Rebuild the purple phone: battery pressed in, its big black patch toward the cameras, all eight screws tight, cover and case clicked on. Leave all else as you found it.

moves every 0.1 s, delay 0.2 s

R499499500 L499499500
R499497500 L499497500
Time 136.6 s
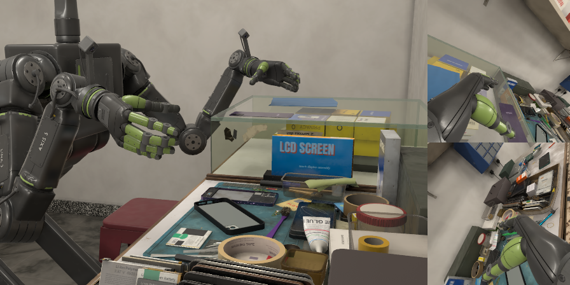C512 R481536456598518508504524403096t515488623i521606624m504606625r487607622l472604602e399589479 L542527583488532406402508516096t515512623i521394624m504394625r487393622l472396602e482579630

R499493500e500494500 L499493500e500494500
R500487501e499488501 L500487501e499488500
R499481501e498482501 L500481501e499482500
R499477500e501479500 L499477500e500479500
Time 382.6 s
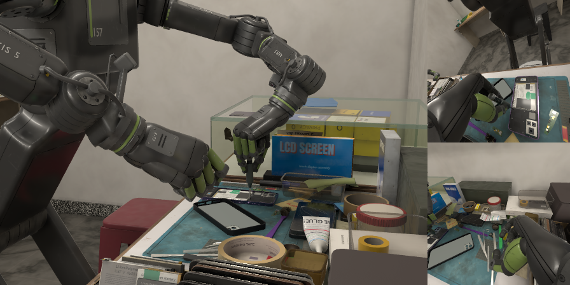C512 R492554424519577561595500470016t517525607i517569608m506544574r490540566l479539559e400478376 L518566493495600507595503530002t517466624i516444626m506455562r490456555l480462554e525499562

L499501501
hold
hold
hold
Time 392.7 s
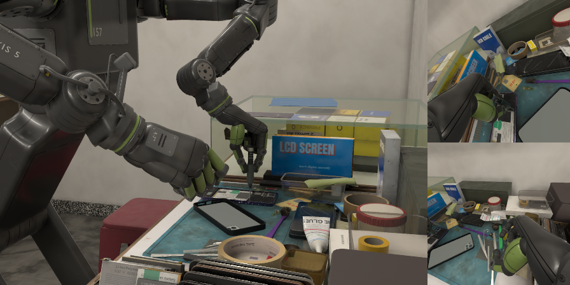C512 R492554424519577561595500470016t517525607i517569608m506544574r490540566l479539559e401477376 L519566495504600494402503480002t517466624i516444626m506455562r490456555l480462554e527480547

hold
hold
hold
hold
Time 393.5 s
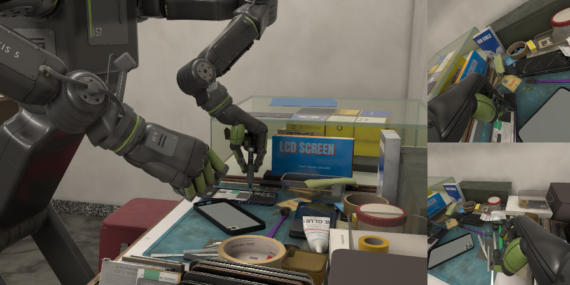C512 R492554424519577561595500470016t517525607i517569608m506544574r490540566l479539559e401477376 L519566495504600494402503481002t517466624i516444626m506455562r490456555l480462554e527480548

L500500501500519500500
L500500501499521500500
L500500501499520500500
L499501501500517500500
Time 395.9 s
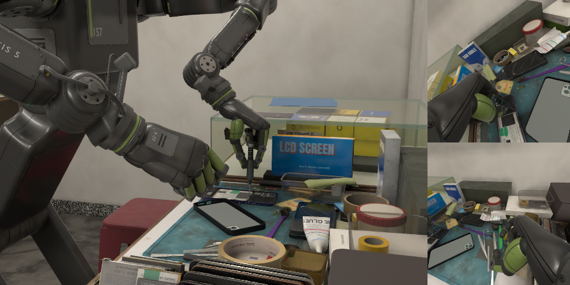C512 R492554424519577561595500470016t517525607i517569608m506544574r490540566l479539559e401478376 L519564495502600492401503510002t517466624i516444626m506455562r490456555l480462554e528474553

L498498501500450500500
L497499501500447500500
L497499501501446500500e492516474
L497499500501446500500e493500474
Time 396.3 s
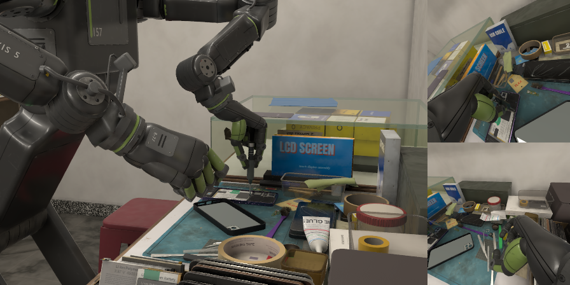C512 R492554424519577561595500470016t517525607i517569608m506544574r490540566l479539559e401478376 L519564495506600495413502450002t517466624i516444626m506455562r490456555l480462554e526483544

L498498499500446500500e495493479
L498499500500445500500e496500487
L499499500500445500500
L499499500499446500500
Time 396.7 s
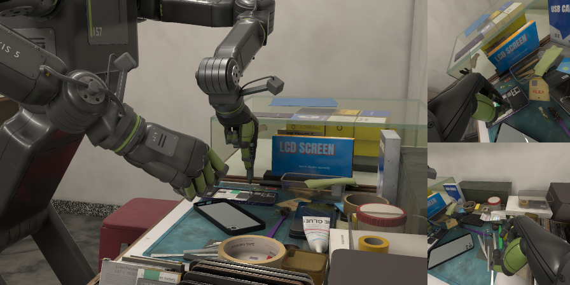C512 R492554424519577561595500470016t517525607i517569608m506544574r490540566l479539559e401477376 L518563494508600502486503401002t517466624i516444626m506455562r490456555l480462554e523486533

L499500500499446500500
L500501500500446500500
L500501500500446500500
L500500500500446500500
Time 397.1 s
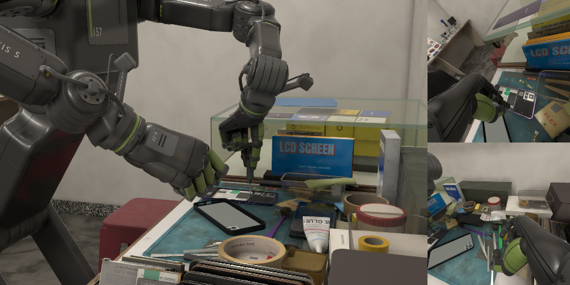C512 R492554424519577561595500470016t517525607i517569608m506544574r490540566l479539559e401477376 L518563494504600506555503416002t517466624i516444626m506455562r490456555l480462554e523491537

L501500500500447499500
L501500501500453499500
L500500501499461500500
L500500501499471500500
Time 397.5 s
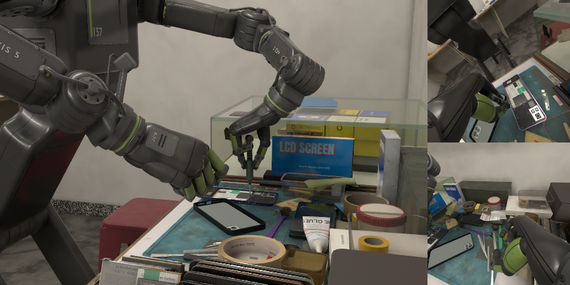C512 R492554424519577561595500470016t517525607i517569608m506544574r490540566l479539559e400477376 L518564493498600508598503481002t517466624i516444626m506455562r490456555l480462554e525495549

L500499501499480500500
L499499501500489500500
L499499501
hold
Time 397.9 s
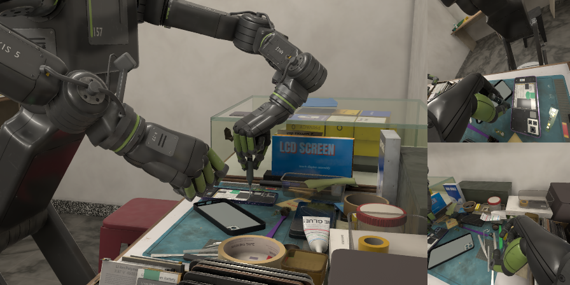C512 R492554424519577561595500470016t517525607i517569608m506544574r490540566l479539559e400477376 L518564493495600506596503529002t517466624i516444626m506455562r490456555l480462554e525497562

hold
hold
L499501502
L499503501
L500503501
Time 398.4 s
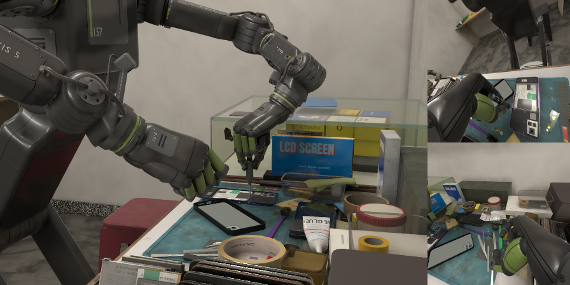C512 R492554424519577561595500470016t517525607i517569608m506544574r490540566l479539559e401477376 L518564493495600507595503530002t517466624i516444626m506455562r490456555l480462554e525497562

L500502501
L499502501
L499501501
L499501501
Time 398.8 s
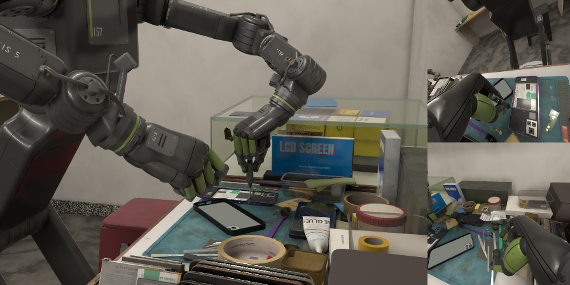C512 R492554424519577561595500470016t517525607i517569608m506544574r490540566l479539559e401477376 L518566493495600507595503530002t517466624i516444626m506455562r490456555l480462554e525497562

hold
L500501502
L500501502
hold
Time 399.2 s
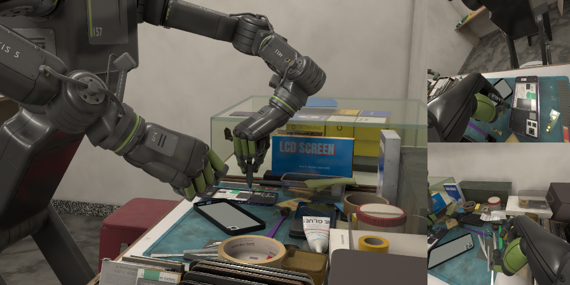C512 R492554424519577561595500470016t517525607i517569608m506544574r490540566l479539559e401477376 L518566493495600506595503530002t517466624i516444626m506455562r490456555l480462554e525498562

hold
L499501501499507500500
L499501502500513500500
L498501502500518500500
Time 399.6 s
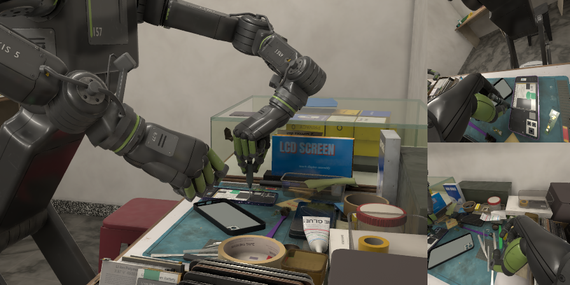C512 R492554424519577561595500470016t517525607i517569608m506544574r490540566l479539559e401477376 L518566493495600506596503529002t517466624i516444626m506455562r490456555l480462554e525498561

L499501501500521500500
L499501501500523500500
L499501502500523499500
L498501502500523499500
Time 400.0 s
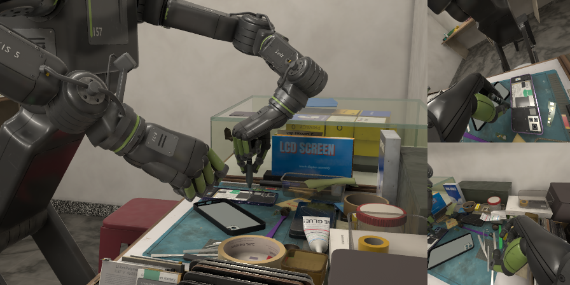C512 R492554424519577561595500470016t517525607i517569608m506544574r490540566l479539559e401477376 L518566493496600507600504507002t517466624i516444626m506455562r490456555l480462554e525497555

L499501502500523500500
L499501502500522500500
L499501502500522500500
L499501502500523500500
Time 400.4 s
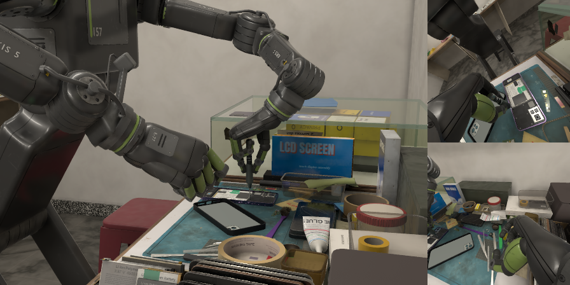C512 R492554424519577561595500470016t517525607i517569608m506544574r490540566l479539559e401477376 L518566493499600508596503473002t517466624i516444626m506455562r490456555l480462554e525496547

L499501502500523500500
L499501502500523500500
L499501502500522500500
L499501502500520500500
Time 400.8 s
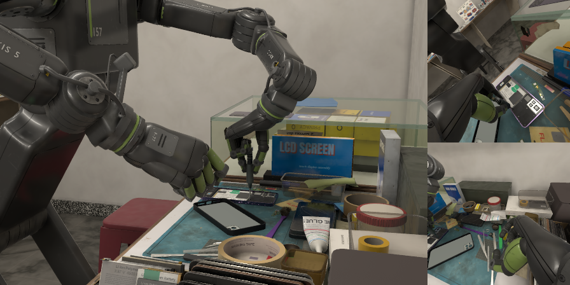C512 R492554424519577561595500470016t517525607i517569608m506544574r490540566l479539559e401477376 L518566494501600508583503444002t517466624i516444626m506455562r490456555l480462554e524495541

L499501502500516500500
L499501501500510500500
hold
hold
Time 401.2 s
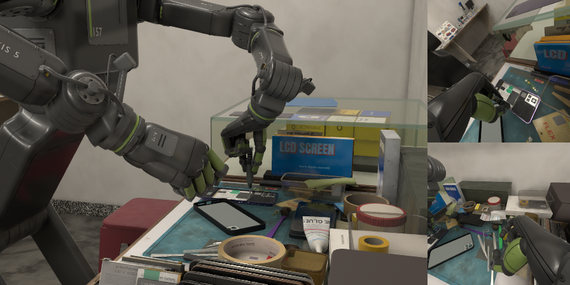C512 R492554424519577561595500470016t517525607i517569608m506544574r490540566l479539559e401477376 L518566494503600507562503422002t517466624i516444626m506455562r490456555l480462554e523494537

hold
hold
hold
hold
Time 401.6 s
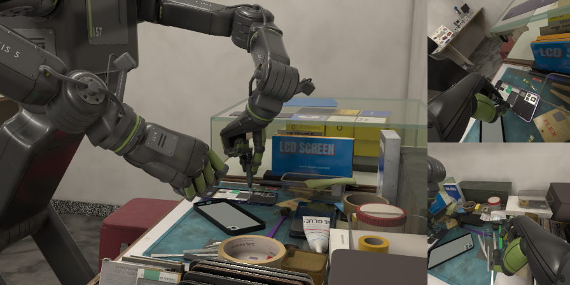C512 R492554424519577561595500470016t517525607i517569608m506544574r490540566l479539559e401477376 L518566494504600507561503421002t517466624i516444626m506455562r490456555l480462554e523494537

hold
hold
hold
L499501502500506500500
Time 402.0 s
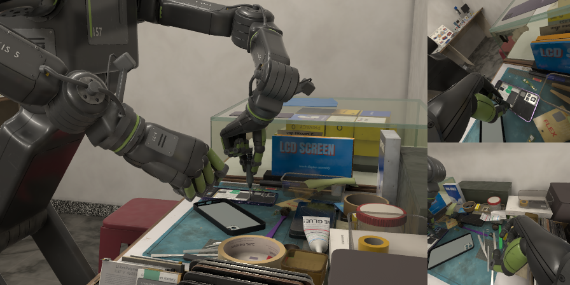C512 R492554424519577561595500470016t517525607i517569608m506544574r490540566l479539559e401477376 L518566494504600507561503421002t517466624i516444626m506455562r490456555l480462554e523494537

L500501502500513500500
L500501502500518500500
L499501502500521500500
L499501502500523500500
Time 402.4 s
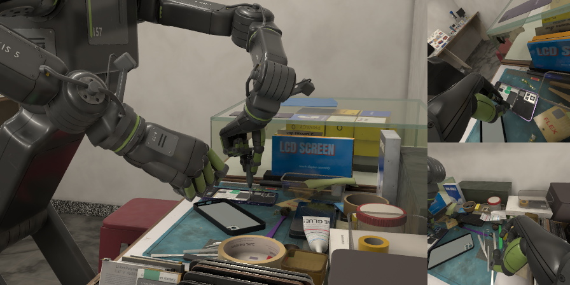C512 R492554424519577561595500470016t517525607i517569608m506544574r490540566l479539559e401477376 L518566494504600507554503416002t517466624i516444626m506455562r490456555l480462554e523493536

L499501502500523500500
L499501502499523500500
L499501502499523500500
L500501502500522500500
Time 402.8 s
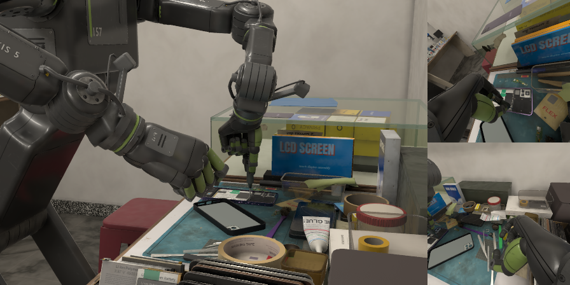C512 R492554424519577561595500470016t517525607i517569608m506544574r490540566l479539559e401477376 L518566494506600505525504403002t517466624i516444626m506455562r490456555l480462554e523491534

L500501501500522500500
L500501501500523500500
L499501502500523500500
L499501501500523500500
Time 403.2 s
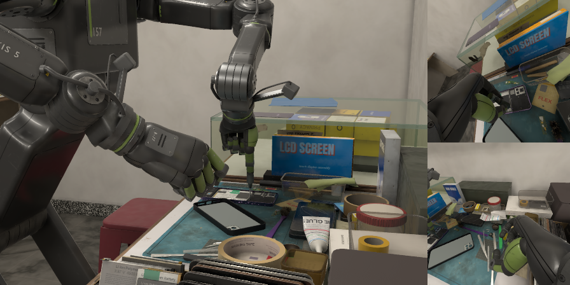C512 R492554424519577561595500470016t517525607i517569608m506544574r490540566l479539559e401477376 L518566495507600502492503400002t517466624i516444626m506455562r490456555l480462554e523488534

L500500501500522500500
L500501502500520500500
L500501502500516500500
L499500501500510500500
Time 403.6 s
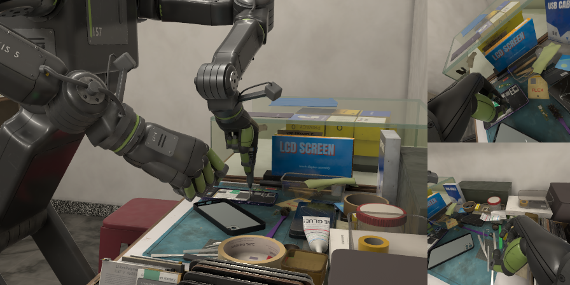C512 R492554424519577561595500470016t517525607i517569608m506544574r490540566l479539559e401477376 L518566495508600500457503410002t517466624i516444626m506455562r490456555l480462554e524484534

hold
hold
hold
hold
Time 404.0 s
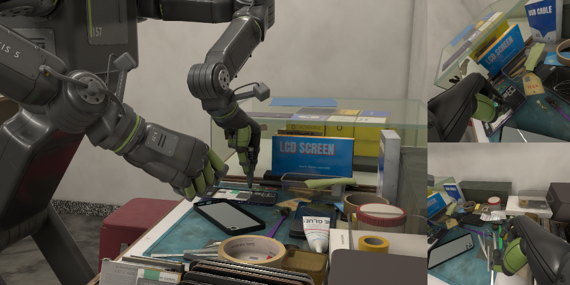C512 R492554424519577561595500470016t517525607i517569608m506544574r490540566l479539559e401477376 L518566495508600499446503416002t517466624i516444626m506455562r490456555l480462554e524483534

hold
hold
hold
hold
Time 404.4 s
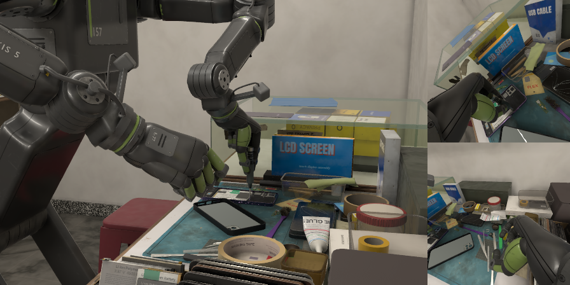C512 R492554424519577561595500470016t517525607i517569608m506544574r490540566l479539559e401477376 L518566495508600499446503416002t517466624i516444626m506455562r490456555l480462554e524483534

hold
hold
L500501502500506500500
L500501502500513500500
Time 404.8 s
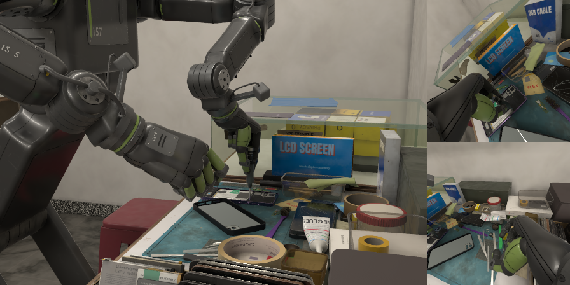C512 R492554424519577561595500470016t517525607i517569608m506544574r490540566l479539559e401477376 L518566495508600499446503416002t517466624i516444626m506455562r490456555l480462554e524483534

L500500502500518500500
L500500502500521500500
L500501501500523500500e503494507
L500501501500523500500e504503514
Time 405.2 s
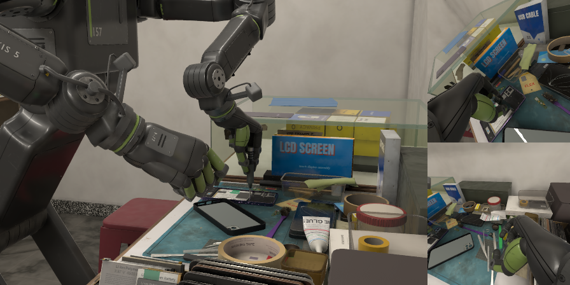C512 R492554424519577561595500470016t517525607i517569608m506544574r490540566l479539559e401477376 L519566495508600498434504425002t517466624i516444626m506455562r490456555l480462554e524481535

L500500502500522500500e505510521
L500500502500522500500e504508521
L500501501500522500500e504507521
L500501501499522500500e503503520
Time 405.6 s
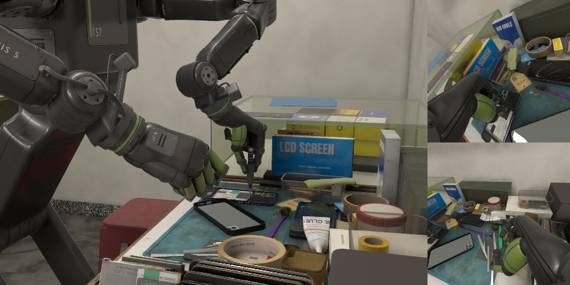C512 R492554424519577561595500470016t517525607i517569608m506544574r490540566l479539559e401478376 L519566495506600496413503451002t517466624i516444626m506455562r490456555l480462554e526481541

L500500501499523500500
L500500501500523500500
L500500500500522500500
L500500501500522500500
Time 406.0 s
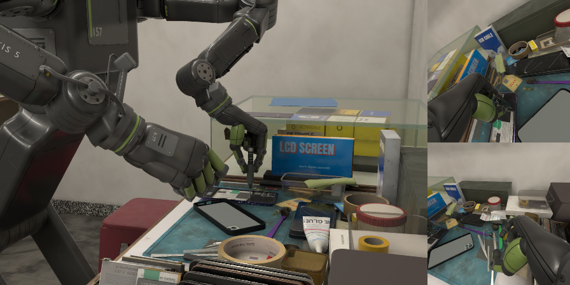C512 R492554424519577561595500470016t517525607i517569608m506544574r490540566l479539559e401477376 L519566495504600493401503486002t517466624i516444626m506455562r490456555l480462554e528480550

L500500501500520500500
L500500501500516500500
L499500501500509500500
hold
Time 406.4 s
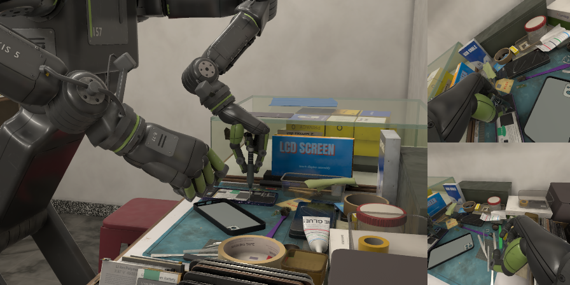C512 R492554424519577561595500470016t517525607i517569608m506544574r490540566l479539559e401477376 L519566495502600493401503517002t517466624i516444626m506455562r490456555l480462554e528475555

hold
hold
hold
hold
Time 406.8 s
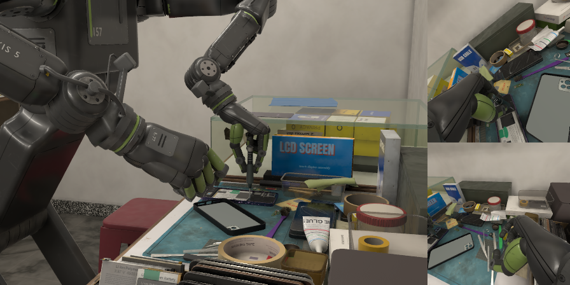C512 R492554424519577561595500470016t517525607i517569608m506544574r490540566l479539559e401477376 L519566495502600493402503522002t517466624i516444626m506455562r490456555l480462554e528475556

hold
hold
hold
hold
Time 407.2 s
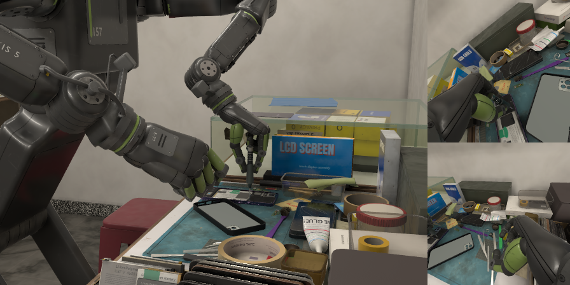C512 R492554424519577561595500470016t517525607i517569608m506544574r490540566l479539559e401477376 L519566495501600493402503522002t517466624i516444626m506455562r490456555l480462554e528475556

hold
L500498501
L500496501
L500494501
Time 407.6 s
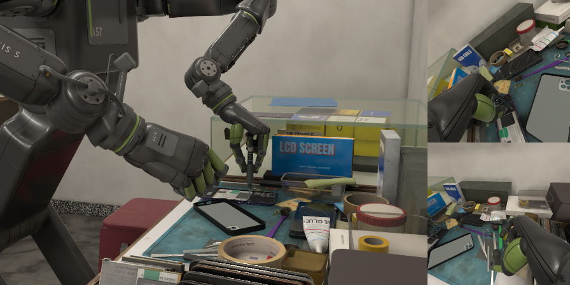C512 R492554424519577561595500470016t517525607i517569608m506544574r490540566l479539559e401477376 L519566495501600493402503522002t517466624i516444626m506455562r490456555l480462554e528475556

L500492501499499500500
L499494501499493500500
L499497501500485500500
L499499501500477500500
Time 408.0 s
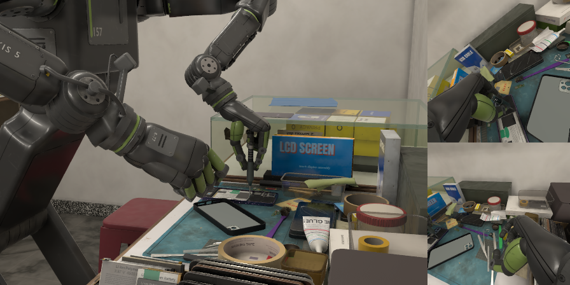C512 R492554424519577561595500470016t517525607i517569608m506544574r490540566l479539559e401477376 L519564495501600492402503521002t517466624i516444626m506455562r490456555l480462554e528473556

L499498500500469500500
L498499501500461500500
L498499501500455500500
L498499501500452500500
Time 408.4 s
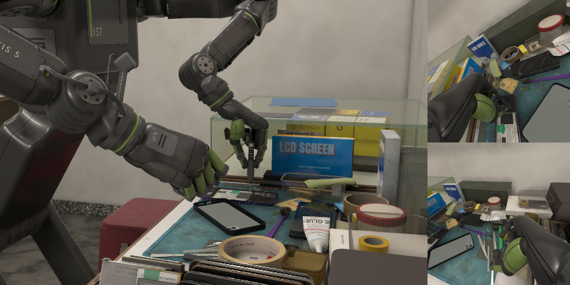C512 R492554424519577561595500470016t517525607i517569608m506544574r490540566l479539559e401477376 L519564495504600493401503489002t517466624i516444626m506455562r490456555l480462554e528478551

L497499501500451500500e493515476
L497499501501451500500e494501474
L498499500500451500500e494492474
L498500500500450500500e495497482
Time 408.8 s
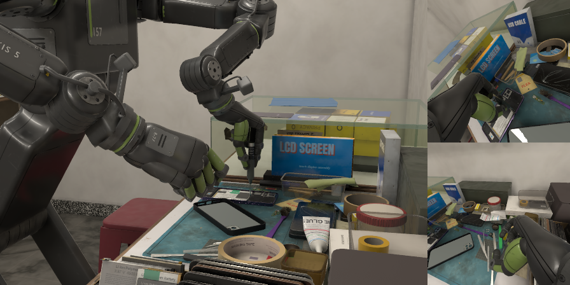C512 R492554424519577561595500470016t517525607i517569608m506544574r490540566l479539559e401477376 L519564495508600498439503421002t517466624i516444626m506455562r490456555l480462554e524487538

L498500500500451500500
L499501500500458500500
L499501501499466500500
L499500501499474500500
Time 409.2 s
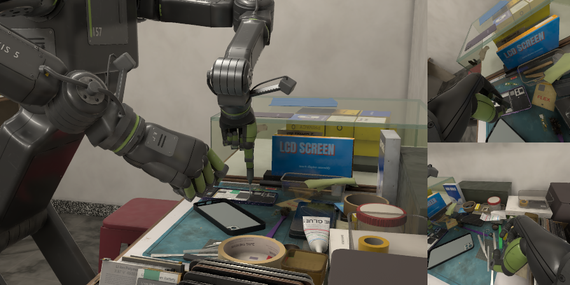C512 R492554424519577561595500470016t517525607i517569608m506544574r490540566l479539559e401477376 L518564494508600503499504400002t517466624i516444626m506455562r490456555l480462554e523488534

L499500501500481500500
L499499501500490500500
L499499501
hold
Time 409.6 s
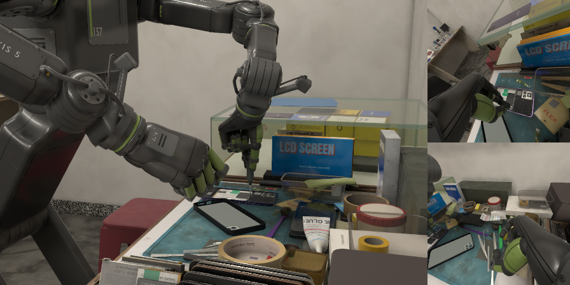C512 R492554424519577561595500470016t517525607i517569608m506544574r490540566l479539559e401477376 L518564494506600506539503408002t517466624i516444626m506455562r490456555l480462554e523491535

hold
L500501501
L500503502
L500503502
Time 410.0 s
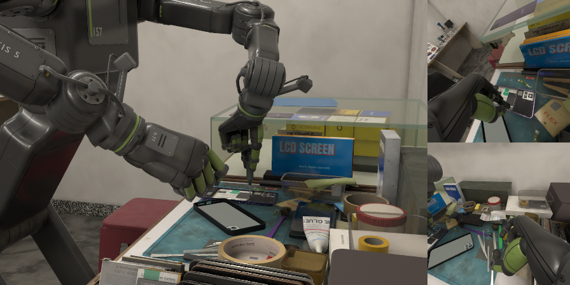C512 R492554424519577561595500470016t517525607i517569608m506544574r490540566l479539559e401477376 L518564494505600506542503409002t517466624i516444626m506455562r490456555l480462554e523492535

L500502501
L499501501
L499501501
L500501501
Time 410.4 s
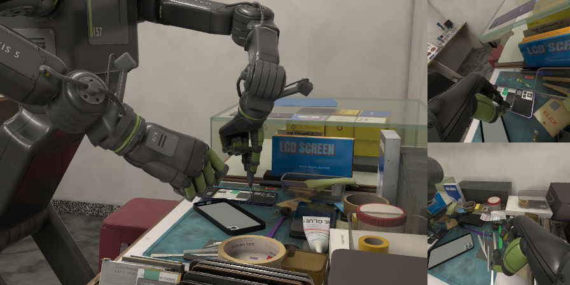C512 R492554424519577561595500470016t517525607i517569608m506544574r490540566l479539559e401477376 L518566494505600506542503409002t517466624i516444626m506455562r490456555l480462554e523492535

L500501501
hold
hold
L499501502500506500500
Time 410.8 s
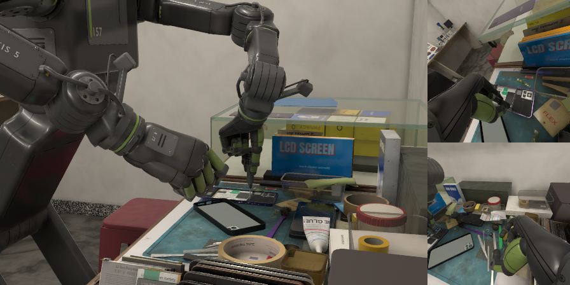C512 R492554424519577561595500470016t517525607i517569608m506544574r490540566l479539559e401477376 L518566494505600506542503409002t517466624i516444626m506455562r490456555l480462554e523493535

L499502502500513500500
L499502502500518500500
L499501502500521500500
L499501502500522500500
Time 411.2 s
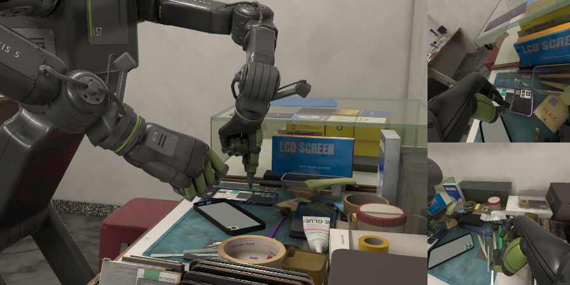C512 R492554424519577561595500470016t517525607i517569608m506544574r490540566l479539559e401477376 L518566494506600505530503405002t517466624i516444626m506455562r490456555l480462554e523492535

L500501502500523500500
L500501502500523500500
L499501502500522500500
L499501502500522500500
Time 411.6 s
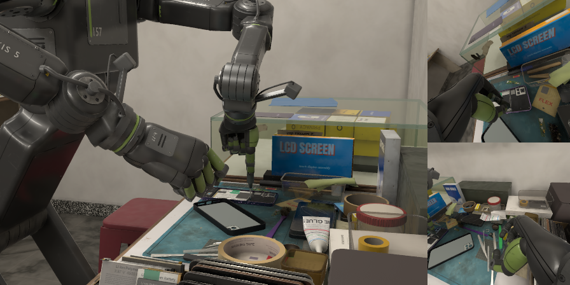C512 R492554424519577561595500470016t517525607i517569608m506544574r490540566l479539559e401477376 L518566495508600503494503400002t517466624i516444626m506455562r490456555l480462554e523489533

L500501502500522500500
L500501502500523500500
L500501502500522500500
L500501502500519501500
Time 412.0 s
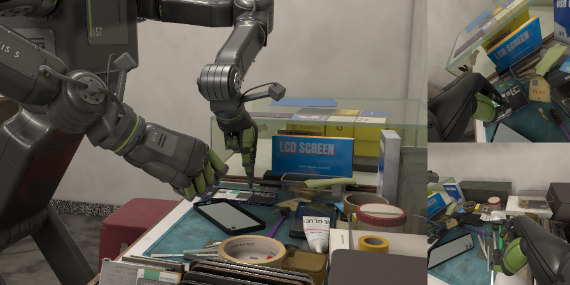C512 R492554424519577561595500470016t517525607i517569608m506544574r490540566l479539559e401477376 L518566495509600500462503407002t517466624i516444626m506455562r490456555l480462554e523485534

L499501501500516501500
L499501502500510500500
hold
hold
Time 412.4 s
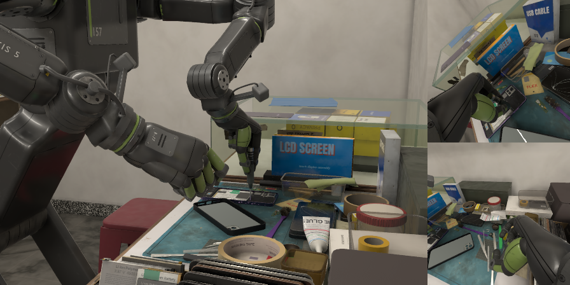C512 R492554424519577561595500470016t517525607i517569608m506544574r490540566l479539559e401477376 L518566495508600499443503418002t517466624i516444626m506455562r490456555l480462554e524483534

hold
hold
hold
hold
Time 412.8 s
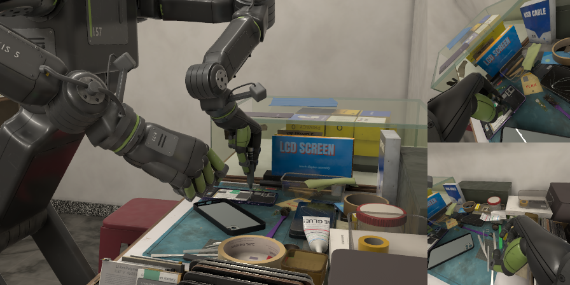C512 R492554424519577561595500470016t517525607i517569608m506544574r490540566l479539559e401477376 L518566495508600498442503419002t517466624i516444626m506455562r490456555l480462554e524483535

hold
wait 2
L499501501500501500500
L499501502500506500500
L499501502500512500500
